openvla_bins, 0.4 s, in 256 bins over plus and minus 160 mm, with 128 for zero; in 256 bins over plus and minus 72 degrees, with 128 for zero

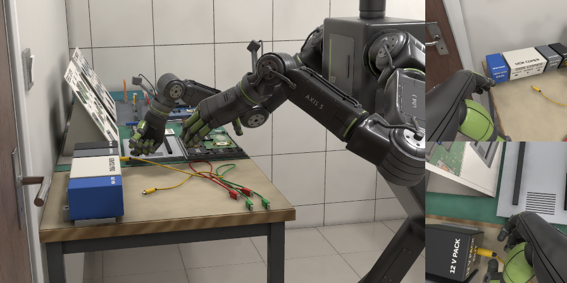R -235 32 1728, -52 76 -39, -4 43 90, 19, tips 17 23 106, 17 71 108, 6 43 74, -10 41 66, -22 39 59. L 1 -19 1317, -10 65 75, 98 -7 18, 96, tips 15 12 123, 21 -106 124, 4 -106 125, -13 -107 122, -28 -104 102. Base. Camera 515, -2 -97 -25

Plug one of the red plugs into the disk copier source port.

162 81 129 128 128 128 52 128 128 128 128 128 128 128 128 128 128 128 128 128 128 128 128 128 128 128 128 128 255 128 128 128 128 128 128 128 128 128 128 128 128 128 128 128 128 128 128
